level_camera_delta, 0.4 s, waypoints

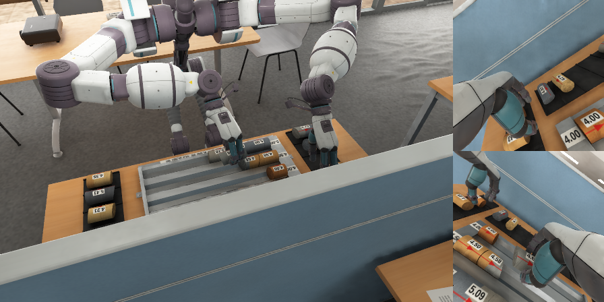R 10 765 751, 5 99 -11, 40 -12 -91, 41, tips 21 27 153, 29 88 154, 6 88 155. L 305 776 712, 2 100 -10, -27 10 96, 49, tips 21 -23 153, 30 -92 155, 6 -92 155. Base. Camera 873, -1 71 71, 100 1 0

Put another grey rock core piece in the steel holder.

R496507513500511502485t502530492i501480495m500489497 L588506470499501499501t500500500i500500500m500500500 B500500500
